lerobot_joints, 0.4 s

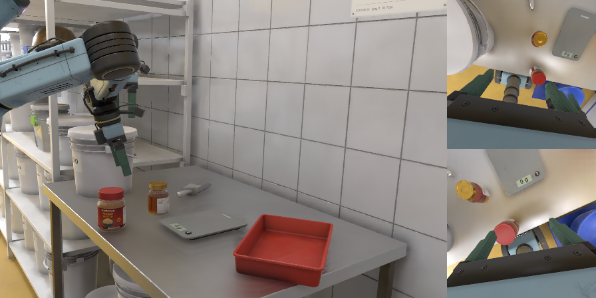R joints 120 44 -120 132 -95 72 -81, 375 -183 198, 26 -6 -96, -23 -97 0, 110. L joints 109 10 -90 77 108 -97 69, 457 -1 325, 0 0 -100, 0 -100 0, 110. Torso joints 291. Camera -82 -1259 466, 59 79 -18, 81 -59 4
{"right_j1.pos": 120.1, "right_j2.pos": 43.7, "right_j3.pos": -119.6, "right_j4.pos": 131.6, "right_j5.pos": -95.0, "right_j6.pos": 72.2, "right_j7.pos": -81.4, "right_grip.pos": 100, "left_j1.pos": 109.5, "left_j2.pos": 9.6, "left_j3.pos": -90.2, "left_j4.pos": 77.2, "left_j5.pos": 108.2, "left_j6.pos": -97.2, "left_j7.pos": 68.9, "left_grip.pos": 100, "t1.pos": 290.9}

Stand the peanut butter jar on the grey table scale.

{"right_j1.pos": 111.8, "right_j2.pos": 25.7, "right_j3.pos": -120.5, "right_j4.pos": 133.1, "right_j5.pos": -108.8, "right_j6.pos": 74.2, "right_j7.pos": -52.4, "right_grip.pos": 100, "left_j1.pos": 109.4, "left_j2.pos": 9.5, "left_j3.pos": -90.2, "left_j4.pos": 77.3, "left_j5.pos": 108.1, "left_j6.pos": -97.1, "left_j7.pos": 69.0, "left_grip.pos": 100, "t1.pos": 291.8}
